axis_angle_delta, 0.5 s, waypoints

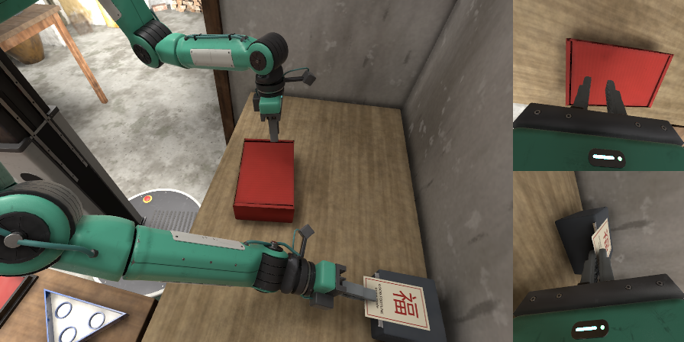R 789 -359 77, 96 -12 -25, 25 -4 97, 4. L 594 17 155, 10 -14 -99, -5 -99 13, 25. Base. Camera 597 -499 633, -7 62 -78, 100 7 -3

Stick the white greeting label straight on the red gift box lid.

right position: -0.2 0.0 -0.2; rotation: 0.35 0.93 -0.08 0.7; gripper: 0.0
left position: 0.1 -0.1 0.1
base: 0.0 0.0 0.0
